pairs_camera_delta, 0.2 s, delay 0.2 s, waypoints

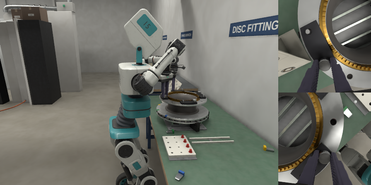R 207 21 1415, 1 96 28, -77 18 -61, 28. L 314 -39 1615, 1 96 28, -25 27 -93, 28. Base. Camera 665, -1 -96 -28

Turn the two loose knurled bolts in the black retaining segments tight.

R: position x=-1 y=-1 z=+0 rotation rx=+0.0 ry=-0.3 rz=-0.1 grip=+11 | L: position x=+0 y=+0 z=-1 grip=+11
